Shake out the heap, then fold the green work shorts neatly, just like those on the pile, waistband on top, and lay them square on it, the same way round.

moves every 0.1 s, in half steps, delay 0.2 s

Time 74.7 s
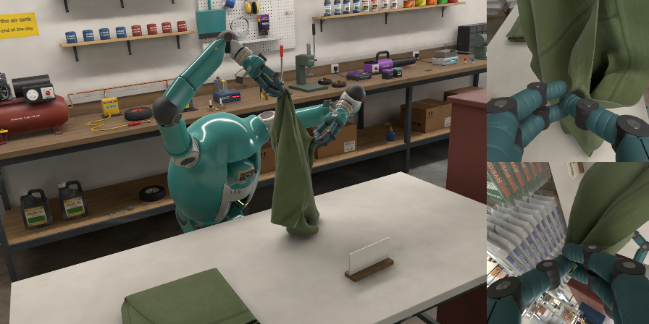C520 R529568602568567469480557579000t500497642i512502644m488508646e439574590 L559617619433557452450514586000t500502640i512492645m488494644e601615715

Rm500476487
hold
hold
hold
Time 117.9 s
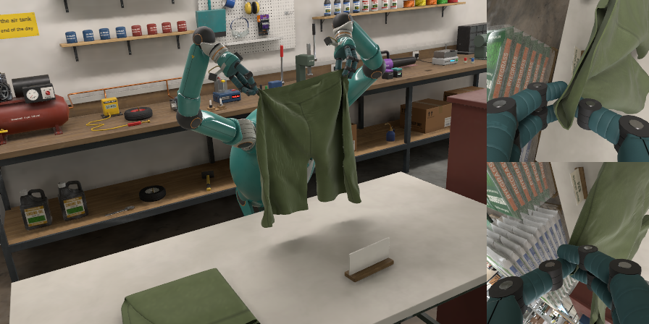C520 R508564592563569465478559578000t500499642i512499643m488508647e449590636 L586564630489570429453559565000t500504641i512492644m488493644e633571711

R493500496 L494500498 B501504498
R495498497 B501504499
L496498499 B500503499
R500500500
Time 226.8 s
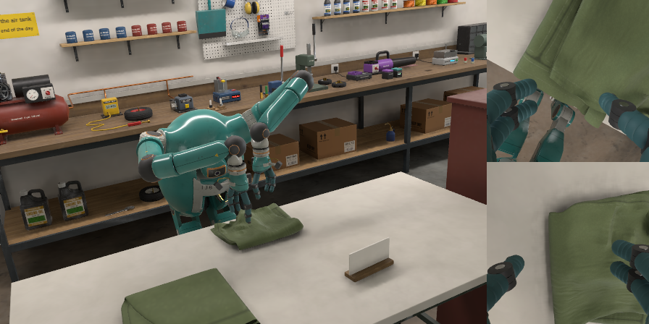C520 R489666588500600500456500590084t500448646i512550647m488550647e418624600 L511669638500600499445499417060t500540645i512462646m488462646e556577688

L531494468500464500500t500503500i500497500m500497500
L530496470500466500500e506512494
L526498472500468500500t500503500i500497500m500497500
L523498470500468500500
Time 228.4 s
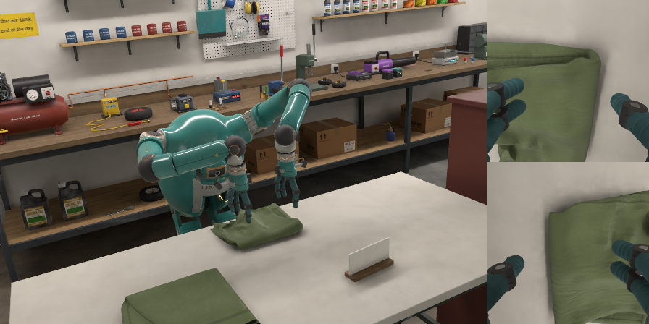C520 R489666588500600500456500590084t500448646i512550647m488550647e418624600 L531665610499600500543501410083t500551646i512450647m488450646e552584678

L500498500500500500500
hold
R501504498t500502500 L501504498t500499500i500501500m500501500
R506520492503500502500t500506500i500497500m500497500 L505518489503500502500t500494500i500504500m500504500
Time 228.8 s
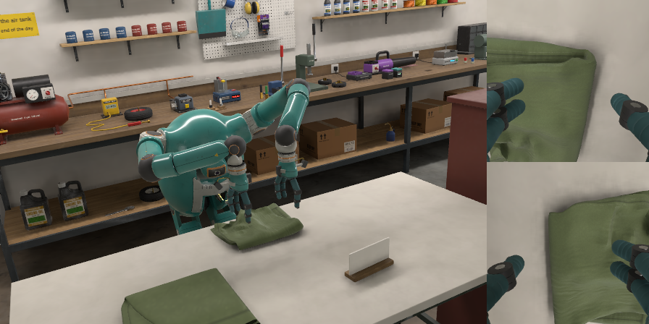C520 R489666588500600500456500590084t500448646i512550647m488550647e418624600 L531665610500600500543500410084t500551646i512450647m488450646e551583678

R507538486508500503500t500504500 L512532479508500503500t500496500
R509546482508500503500t500507500i500495500m500495500 L513538473509500504500t500494500i500505500m500505500
R508544481507500504500t500515499i500488500m500488500 L512536475507500504500t500485499i500512500m500512500
R506540487508500506500t500501500i500497500m500497500 L509534479507500504500t500499500i500504500m500504500
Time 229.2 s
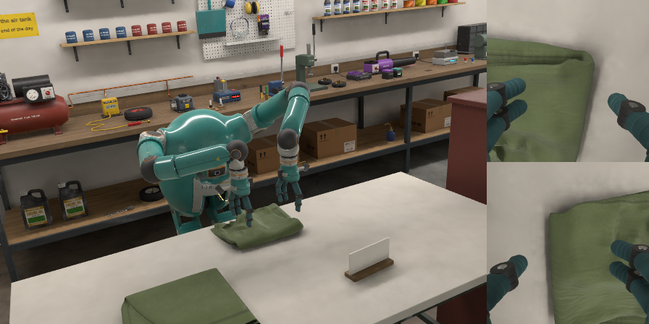C520 R490671586499600504456496590078t500452646i512548647m488548647e420627600 L533670607498600504544504410077t500547646i512453646m488453646e550589672

R505536489508500503500t500499500i500497500m500497500 L509530482508500503500t500501500i500504500m500504500
R504534491508500503500t500496500i500501500m500501500 L507528486508500503500t500502500
R503532492507500504500t500500499i500499500m500499500 L505526489508500503500t500499500
R502528497t500501500 L504524493t500493500i500505500m500505500
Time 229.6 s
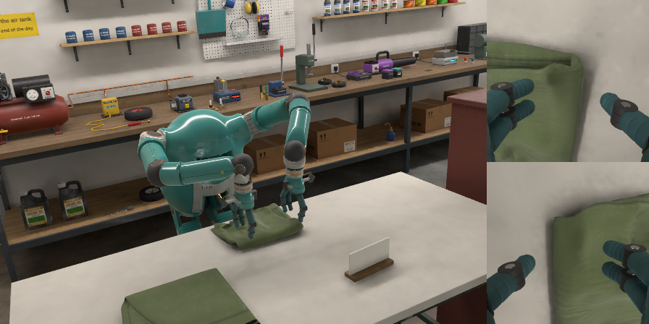C520 R491680583496599510457489589067t500457646i512542647m488542647e425631602 L535677602495599510543511411066t500543646i512460647m488460646e548598666

R501526498 L501520496t500497500i500503500m500503500
R501524498t500505500i500496500m500496500 L501518498t500494500i500505500m500505500
R501522498t500502500i500498500m500498500 L501518498t500489498i500509499m500509499
R501518498t500507499i500495499m500495499 L502516497t500497500i500502500m500502500
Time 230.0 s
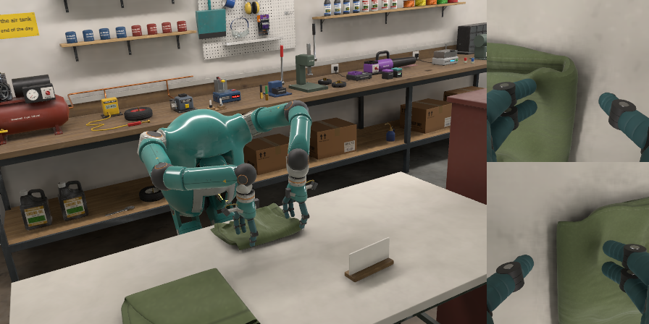C520 R492686582494599512457486589066t500458646i512541647m488541647e427634602 L536682601494599513543514411058t500538645i512463647m488463647e547602664

R501512498t500501500i500498500m500498500 L502514497
R501506498t500506500i500495500m500495500 L499512497t500504501
R502504497t500501500i500498500m500498500 L499512497t500501500i500500501m500500501
R503504492t500505500i500497500m500497500 L501512498i500501500m500501500
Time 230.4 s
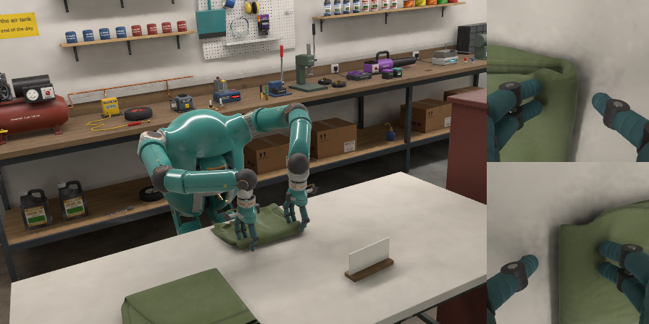C520 R492689582494599512457486589057t500463645i512538646m488537646e427635603 L536685600494599513543514411049t500533645i512467646m488467646e547604663

R504502491t500501500i500497500m500498500 L501512498i500501500m500501500
R504500493t500504500i500496500m500497500 L501512498t500495499i500504499m500504499
R504500493t500501500i500497500m500497500 L501510498t500498500i500502500m500502500
R503502492t500505499i500496499m500496499 L501508498t500494499i500505499m500505499
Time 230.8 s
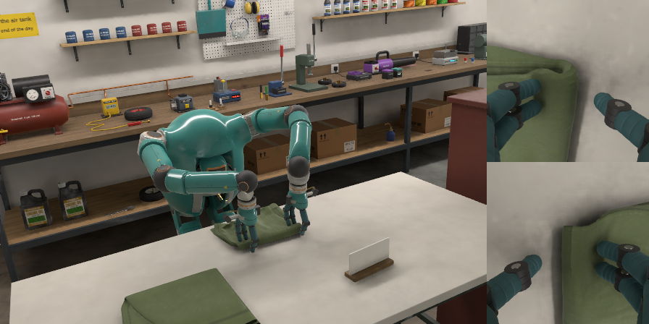C520 R493690580494599512457486589051t500466645i512535647m488535647e428635603 L536688600494599513543514411050t500534645i512467647m488467647e546606663

R502502494t500512498i500491499m500491499 L501506498t500501500i500500501m500500501
R502504494t500502500i500498500m500498500 L501506498t500501500i500501500m500501500
R502504497t500507499i500493499m500493499 L501506498t500501501
R502504497t500495502i500500501m500501501 L500506500m500501500
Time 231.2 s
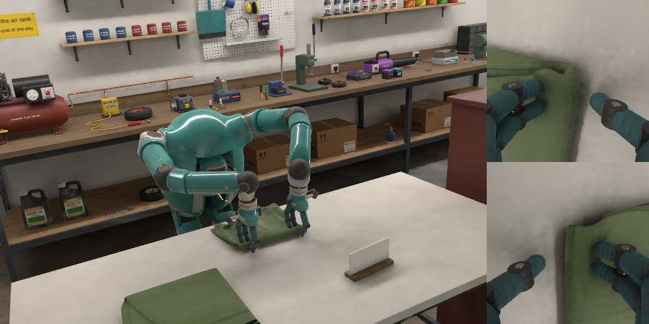C520 R493690579494599512457486589038t500474644i512530646m488529646e430635604 L536690600494599513543514411044t500530645i512469647m488469647e546607662

R501504498t500496501 L500506500i500501500
R501504498
hold
Ri500499500
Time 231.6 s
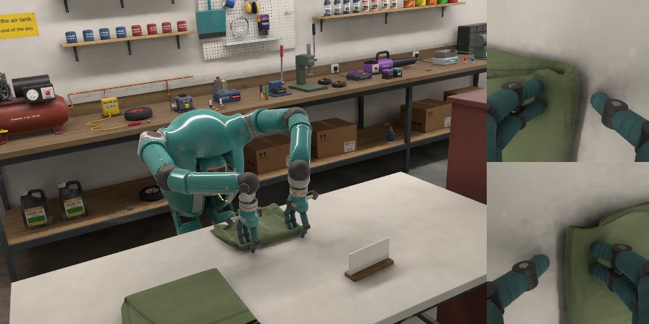C520 R494691579494599512457486589041t500471645i512530647m488529647e430635604 L536691600494599513543514411044t500531645i512470646m488470646e546608662

hold
Lt500498500i500503500m500503500
R500502500503500499500t500505499i500495499m500496499 L500502500502500501500t500494499i500504500m500504500
R500504500504500501500t500503500i500496500m500496500 L499502502503500502500t500497500i500503500m500503500
R500504500505500503500t500506499i500495499m500495499 L499504502505500503500t500494499i500504499m500505499
R500502500505500503500t500514496i500488497m500489497 Lt500487496i500511497m500511497
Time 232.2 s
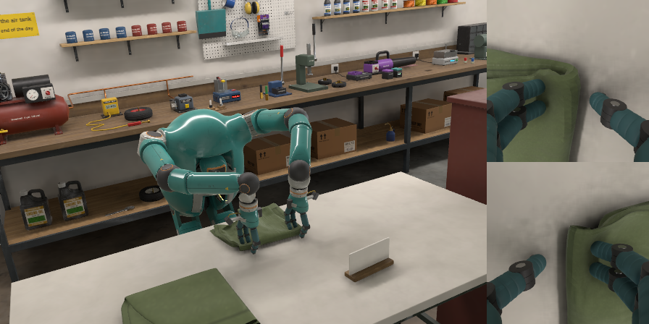C520 R494691579494599514457485589039t500472645i512529646m488527646e431636604 L536691600493599514543515411039t500528645i512471646m488472647e546608662

R500502500503500502500t500501500i500498500m500499500 L499502502503500502500t500500501i500501500m500501500
R500502500503498502500t500507499i500493499m500494499 L499502502505500503500t500493498i500506499m500506499
R500502500504500501500t500497502i500500501m500500501 L499502502t500484494i500514497m500513497
R500502500504500501500t500503500i500497500m500498500 L499502502504500501500t500472486i500523492m500522492
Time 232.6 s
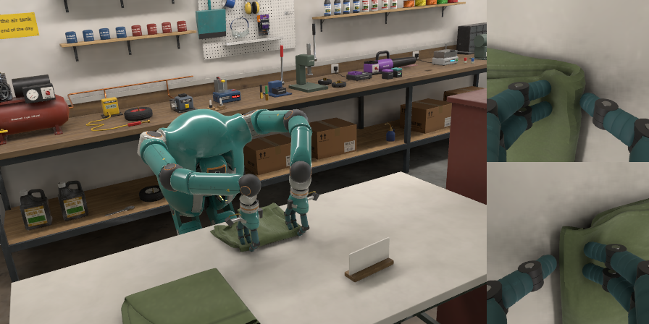C520 R494691579492598517457481588026t500480644i512523646m488522645e434635605 L536691600491598517543519412027t500521644i512476645m488477645e545610661

R500502500503500502500t500512496i500490498m500491498 L499500502504500501500t500476488i500521492m500521492
R500502500503500502500t500502501i500497501m500497501 L499502502503500502500t500483492i500517494m500518494
Ri500497501m500498501 L501502503503500502500
R501500498502500501500t500498503i500497501m500498502 Lt500484492i500517494
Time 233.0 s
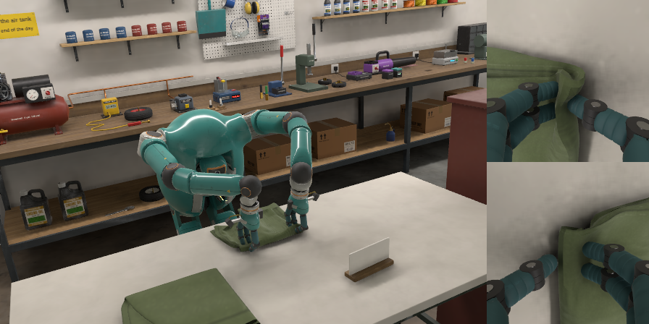C520 R494691579490597520457478588015t500486643i512519645m488517645e436635606 L535691601490597520543522412004t500507639i512486643m488486643e545611660

R500500500503500502500i500496500 L499504502502500501500t500482491i500518493m500518492
Rt500504499i500496499m500497499 Lm500519492
Rt500516493i500487495m500488495 L499504502503500499500
Rt500523488i500481492m500482492
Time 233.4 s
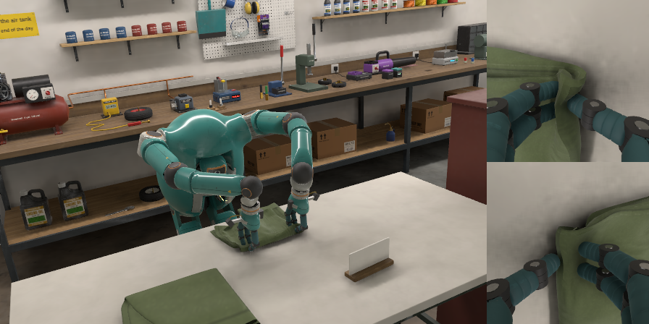C520 R493691579489597522458475587015t500484646i512517647m488516647e437635607 L535690601489597522542524413004t500507640i512486644m488487644e544612660

Rt500517492i500486495m500486495 Lt500483491i500517493m500518492
Rt500513493i500487495m500488495 Lt500482491i500518493
Rt500515492i500486494m500486494 Lt500481490i500519492m500519492
Rt500518490i500483493m500483493 Lm500520491
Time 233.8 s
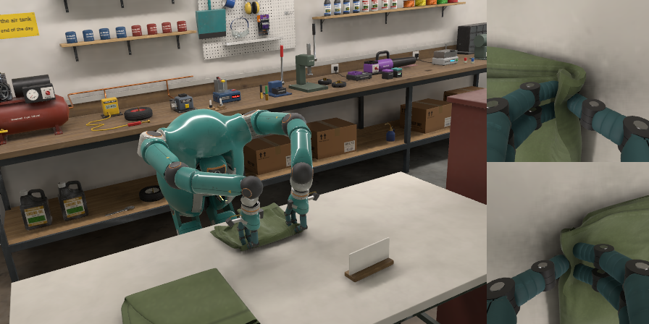C520 R493691579489597522458475587002t500493642i512512645m488511645e437635607 L535690602489597523542525413003t500507641i512486645m488487645e544612660

Rt500521488i500480492m500481491 Lt500480489i500520491
R499504497500500500500t500521487i500480491m500480491
Rt500522487i500479491
Ri500479490m500479490 L499506502
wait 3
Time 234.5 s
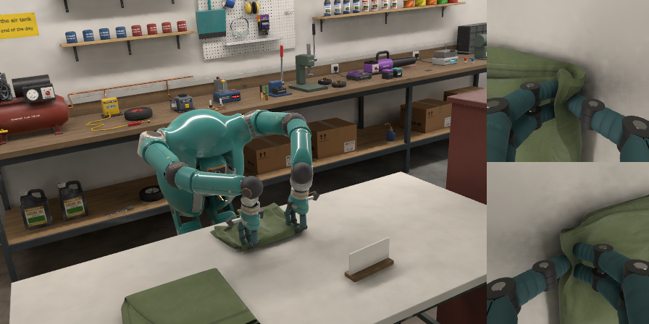C520 R493691579489597523457475587001t500493642i512512645m488511645e438635607 L535690602489597523542525413003t500507641i512486645m488487645e544612660

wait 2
R500498500 L500500500
R500492500 L502494501
R498488499 L501490503
R497484501 L499486502
R498482503498500499500 L499482502497500501500m500521491
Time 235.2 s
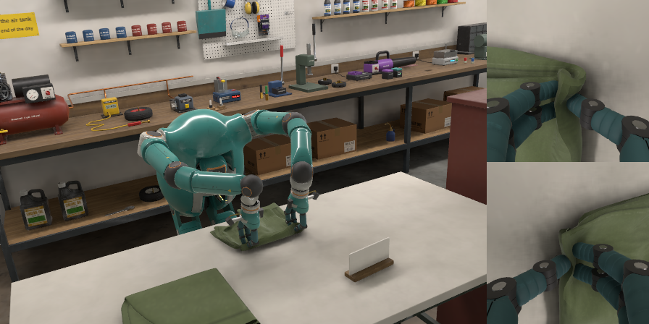C520 R493689580489597523458475587000t500494642i512512645m488511645e437634607 L535689602489597523542525413003t500507641i512486645m488487645e544611660

R498478503 L499478502
R498476503498500499500e487482494 L498476503498500499500i500521491
R498474506497500498500 L497476505497500498500t500480488
R496472507 L498474506
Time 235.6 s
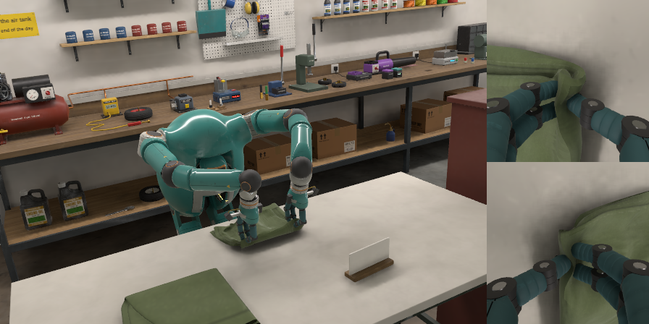C520 R493685580490597521457476587000t500494642i512511645m488511645e435632605 L535684602489597521542524413003t500507641i512486645m488487645e545607662

R496470509498500499500 L498470506497500498500t500479488m500521490e502468511
R496466509497500498500 L497466508
R493464510497500498500 L497462508497500498500
R492466512498500499500 L496466509
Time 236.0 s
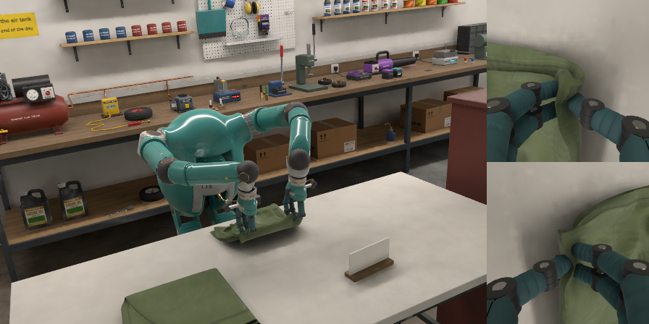C520 R492678582491598519457479588000t500494642i512511645m488511645e431628604 L534677604491598519543521412003t500507642i512487645m488488645e546600664

R495458511497500498500e482470491 L496460509496500499500i500521490
R494456513e481464492 L495458511
R491456513497500501500e483466496 L495458511498500499500
R496470507e490476501 L497470505498500499500
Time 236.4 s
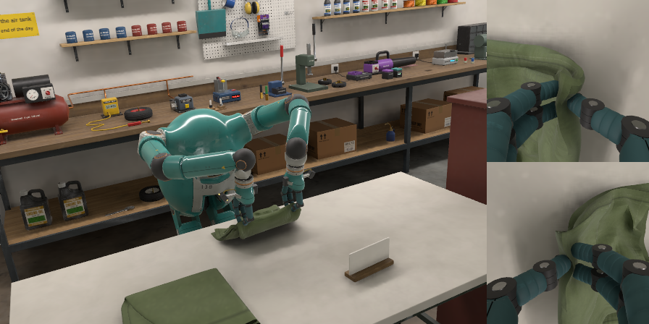C520 R491670585492598517457482588000t500494642i512511645m488511645e427623602 L533670606492598516543518412003t500507642i512487645m488488645e548595668

R499492502500500500500
hold
hold
hold
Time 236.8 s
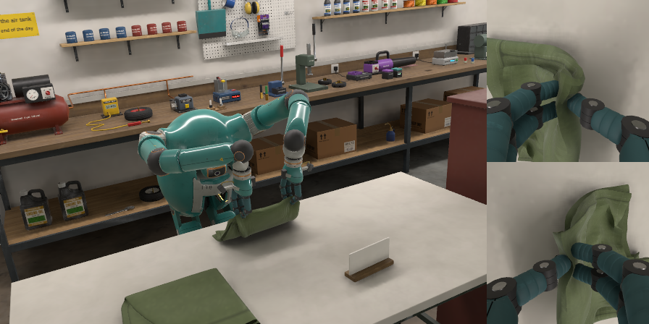C520 R490666586492598516457482588000t500494642i512511645m488511645e426620602 L533666607492598516543518411003t500507642i512487645m488488645e548592670

hold
hold
R497480505495500497500 L497480505497500498500
R494458513492500494500e476468496 L495458511491500496500e502458526
R493448514489500495500e474454499 L493446514489500495500
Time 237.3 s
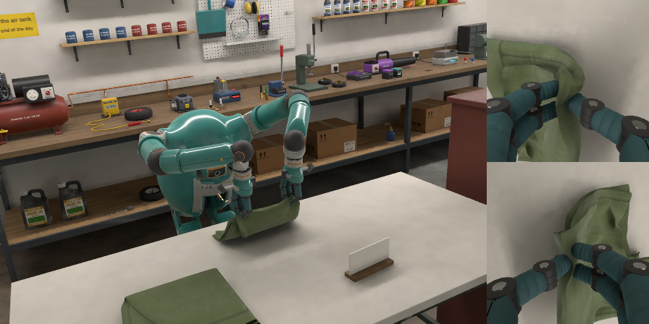C520 R490664586493599515456484589000t500494642i512511645m488511645e424619602 L533665607493599515543517411003t500507642i512487645m488488645e549591670

R493452514491500496500e480460501 L493450514489500495500
R494454513491500496500 L495454511491500496500
R495454511492500494500 L496454509491500496500
R493454510492500494500 L495456511492500494500t500478487
